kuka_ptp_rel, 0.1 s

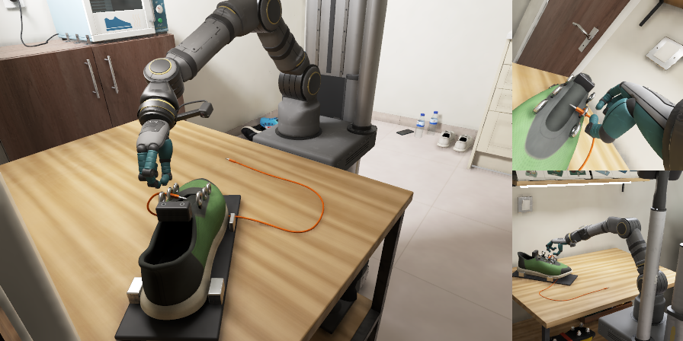R joints 3 34 5 80 68 32 -80, 654 125 918, 26 30 -92, 78 50 38, 5, tips 15 27 90, 15 53 92, 6 36 63. Torso joints 425. Base. Camera 893 537 1193, -66 -57 -48, -64 77 -4

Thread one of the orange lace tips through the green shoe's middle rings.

PTP_REL {A1 -2.72, A2 -0.65, A3 -2.07, A4 -0.29, A5 -4.42, A6 -0.51, A7 2.89}
